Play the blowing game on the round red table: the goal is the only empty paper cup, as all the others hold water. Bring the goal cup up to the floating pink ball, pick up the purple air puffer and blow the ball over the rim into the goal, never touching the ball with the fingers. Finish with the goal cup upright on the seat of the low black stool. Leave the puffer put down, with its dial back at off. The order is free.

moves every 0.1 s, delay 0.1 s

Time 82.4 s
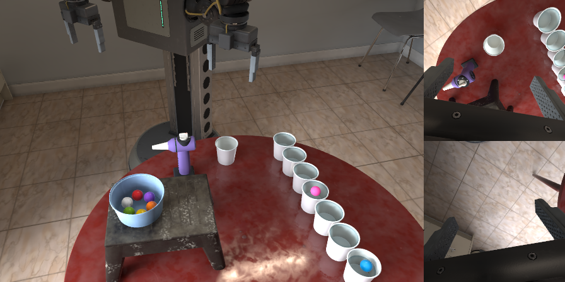C540 R407612495500600500585500448110e388524560 L515610448500600500585500448110e552534500

hold
L500511499500503500500
L499528497500508500500
R500500500 L499545494500513500500
L498553492500516500480
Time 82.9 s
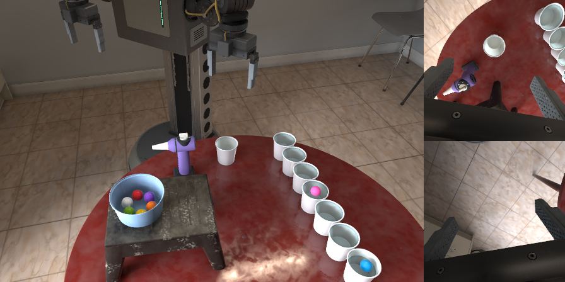C540 R407612495500600500585500448110e388524560 L515620447500600500580500440110e553538496

L498556492500517500500
L498557493500517500500
L498557493500517500500
L498556493500517501500
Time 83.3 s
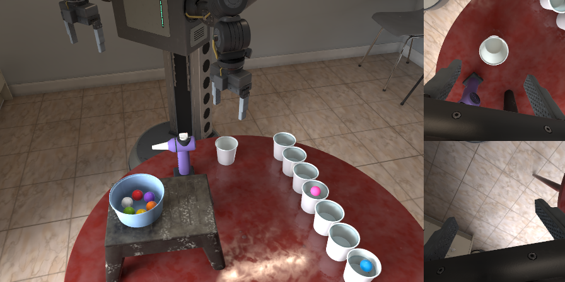C540 R407612495500600500585500448110e388524560 L514640444501600500566500425090e554546488

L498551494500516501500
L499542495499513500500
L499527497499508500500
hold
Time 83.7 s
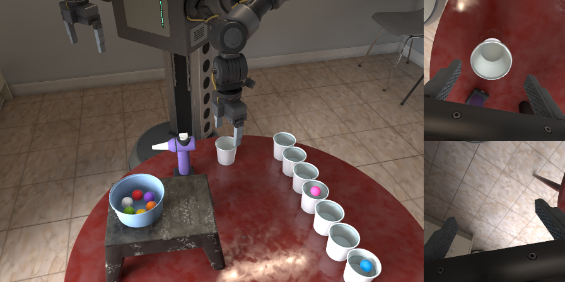C540 R407612495500600500585500448110e388524560 L514659442501600500549500413090e552556479

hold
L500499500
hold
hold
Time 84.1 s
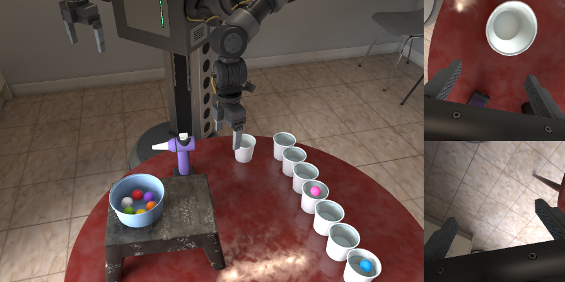C540 R407612495500600500585500448110e388524560 L514661442500600500548500412090e552557478

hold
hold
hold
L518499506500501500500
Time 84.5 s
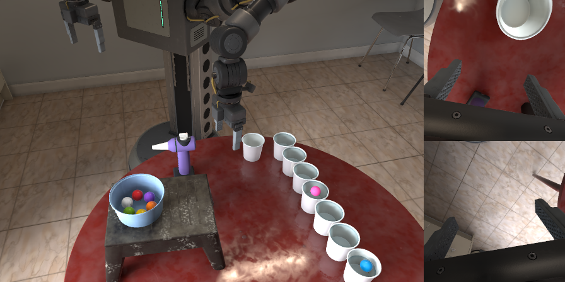C540 R407612495500600500585500448110e388524560 L514661442500600500548500412090e552557478

L535500512
L538511514
L529524511
L515532506
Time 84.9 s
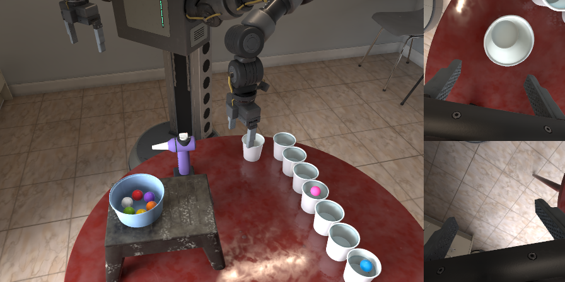C540 R407612495500600500585500448110e388524560 L526665446499600500547500412090e563563484

L505532501
L500521500
hold
hold
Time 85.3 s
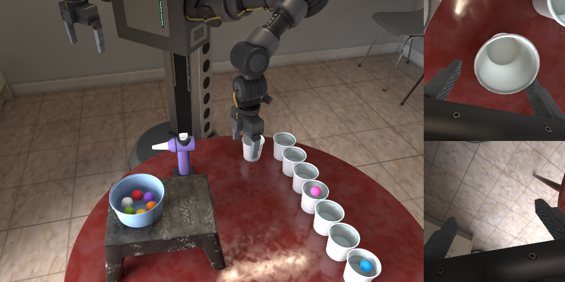C540 R407612495500600500585500448110e388524560 L528674446500600500547500412090e564568481

hold
hold
L500484500
L502469500
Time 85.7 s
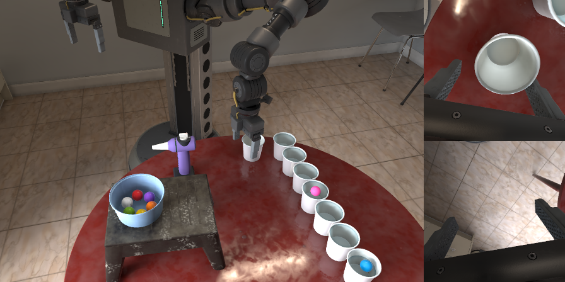C540 R407612495500600500585500448110e388524560 L528672447500600500547500412090e564567482

L510465502
L519475505
L517499504
L510521501
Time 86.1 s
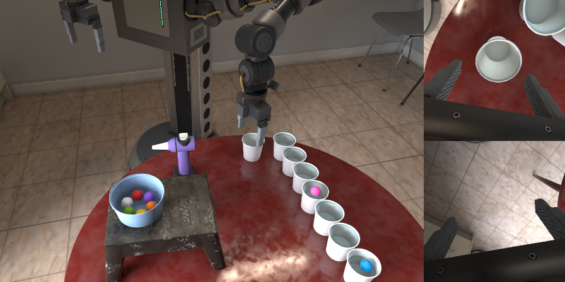C540 R407612495500600500585500448110e388524560 L532662448500600500547500412090e568563488

L503533500
L501529500
L500517501
hold
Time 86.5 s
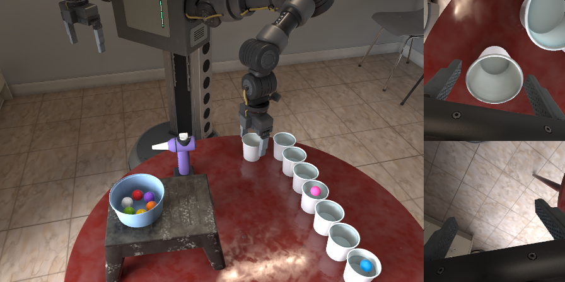C540 R407612495500600500585500448110e388524560 L534673448500600500547500412090e569570486

hold
hold
L499500500
hold
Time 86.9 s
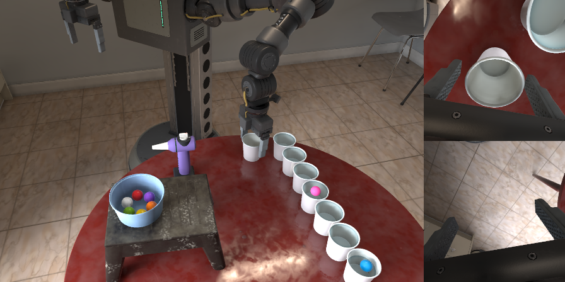C540 R407612495500600500585500448110e388524560 L534674448500600500547500412090e569570486

hold
L500499500500500500467
hold
L500500500
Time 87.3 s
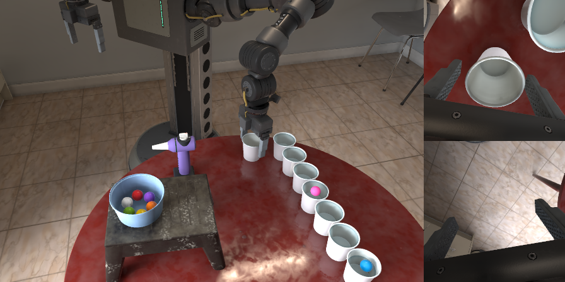C540 R407612495500600500585500448110e388524560 L534673448500600500547500412083e569570486

hold
hold
hold
L502494495500501500500
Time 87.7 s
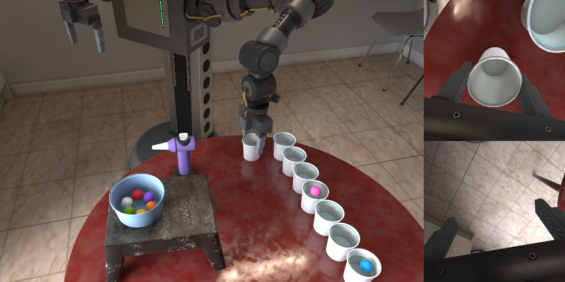C540 R407612495500600500585500448110e388524560 L534674448500600500547500412061e569570485

L505482485500505500500
L509475472500510500500
L513477459500514500500
L516482451500517500500
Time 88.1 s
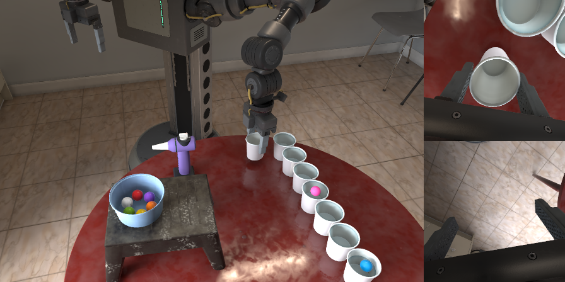C540 R407612495500600500585500448110e388524560 L537666438500600500537500407059e565565484

L518484447500518500500
L517484448499518500500
L517483448499518500500
L517483448499518500500
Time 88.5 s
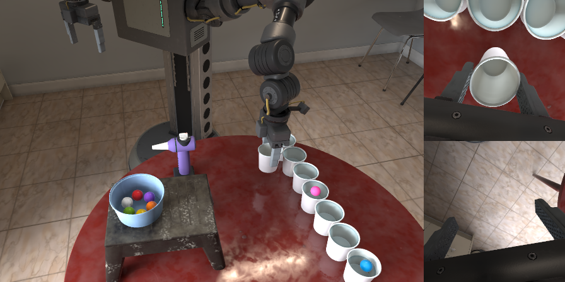C540 R407612495500600500585500448110e388524560 L544659417499600501513501401059e551562475

L518484448499517499500
L517485452499516499500
L514488460499514500500
L509491474499509500500
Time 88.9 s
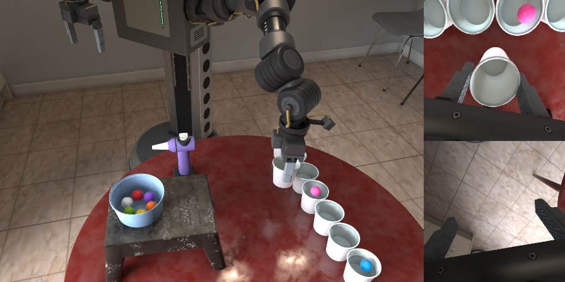C540 R407612495500600500585500448110e388524560 L550654398500600501490501401059e535569464

L505495488
hold
L501500500500500500500
hold
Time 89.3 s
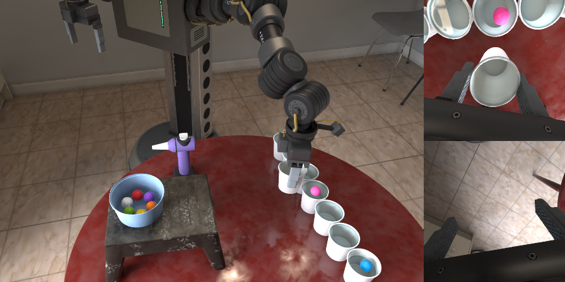C540 R407612495500600500585500448110e388524560 L551652395500600500487500401059e533572462

hold
L500514505
L499528509
L500538509
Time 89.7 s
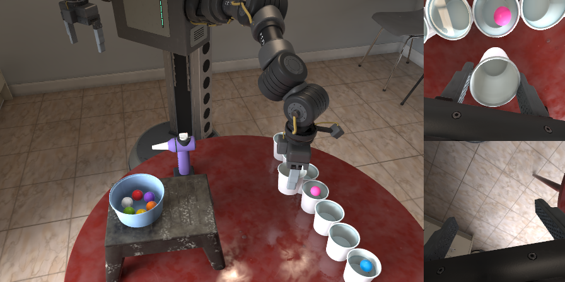C540 R407612495500600500585500448110e388524560 L551658397500600500486500401059e535573462

L500539505
L500535502
L499530501
L500517500
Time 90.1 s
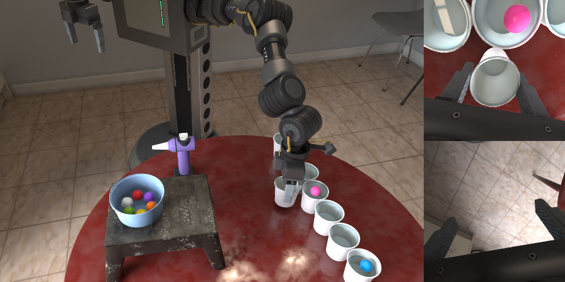C540 R407612495500600500585500448110e388524560 L551672398500600501487501401059e537580461

hold
hold
hold
L500499501500500500522
